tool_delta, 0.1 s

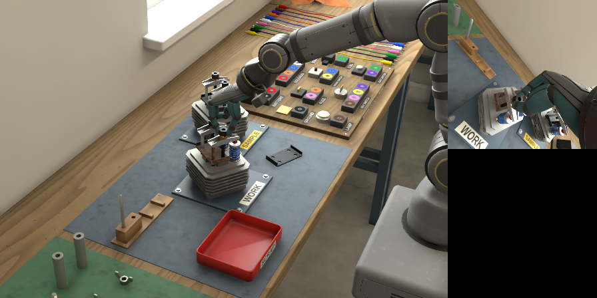R 12 729 1174, 1 100 1, -93 1 37, 4, tips 13 28 104, 13 52 106, 6 37 54. Base. Camera 887, 1 55 83, 100 -2 0

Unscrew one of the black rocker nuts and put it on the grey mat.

R500500499500500448496t501516494i503482493m500501499 B500500500
